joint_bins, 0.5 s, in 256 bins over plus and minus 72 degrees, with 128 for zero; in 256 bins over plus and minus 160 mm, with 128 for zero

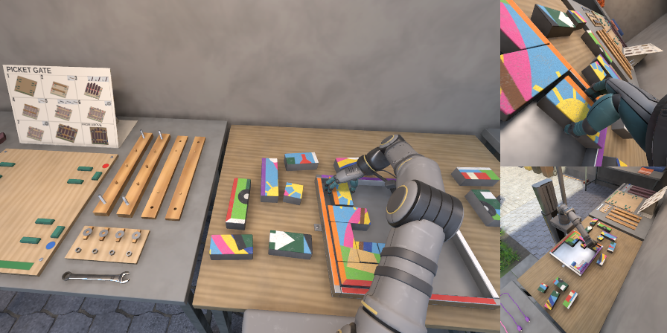R joints 29 59 13 57 23 79 -119, 544 -98 35, 1 0 -100, -1 100 0, 54, tips 13 5 105, 18 71 106, 4 72 105. Torso joints 495. Base. Camera 21 164 669, 70 5 -71, 7 -100 0

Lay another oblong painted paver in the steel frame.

134 136 133 116 135 142 127 211 128 119 128 128 136 128 128 135 128 128 128 128 128
